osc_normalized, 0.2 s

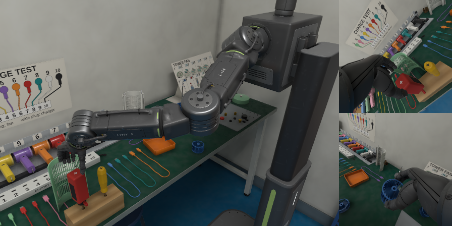R 381 -95 1093, -9 39 -91, 98 22 0, 51, tips 12 7 104, 20 71 106, 5 71 105, -9 35 47, -18 36 43. L 280 707 1053, -1 9 -100, -100 4 1, 61, tips 13 -3 104, 18 -76 105, 4 -76 106, -10 -76 102, -23 -75 92. Base. Camera -360 953 1582, 62 -62 -48, -70 -72 2

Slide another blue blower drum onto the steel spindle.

[0.252, 0.067, 0.046, 0.000, 0.000, 0.000, 0.10, 0.000, 0.000, 0.000, 0.000, 0.000, 0.000, 0.000, 0.000, 0.000, 0.000, 0.000, 0.000, 0.000, 0.000, 0.000, 0.000, 0.000, 0.000, 0.000, 0.000, 0.000, -0.51, 0.000, 0.000, 0.000, 0.000, 0.000, 0.000, 0.000, 0.000, 0.000, 0.000, 0.000, 0.000, 0.000, 0.000, 0.000, 0.000, 0.000, 0.000]
